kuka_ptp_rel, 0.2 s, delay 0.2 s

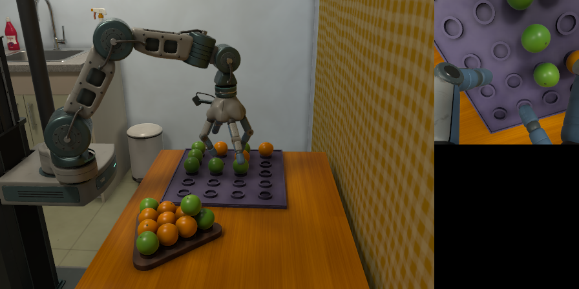R joints 54 -72 24 87 0 70 -3, 555 0 123, 0 0 -100, 93 37 -1, 58, tips 0 -39 157, 124 0 138, 0 39 158, -124 0 138. Torso joints 465. Base. Camera 650 -1096 580, -10 92 -37, 99 10 -3

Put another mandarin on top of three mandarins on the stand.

PTP_REL {A1 -6.08, A2 2.17, A3 3.33, A4 -3.90, A5 0.02, A6 0.55, A7 3.89}
GRIP(58.0)
